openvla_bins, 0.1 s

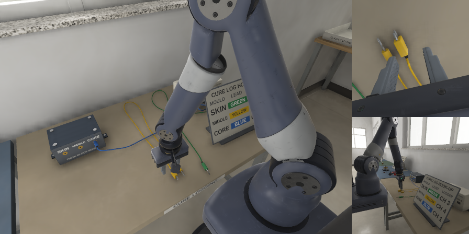R -21 179 710, -3 70 71, -88 31 -35, 40. Base. Camera 645, -1 -75 -66

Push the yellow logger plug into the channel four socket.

133 130 127 121 126 119 55 128 128 128
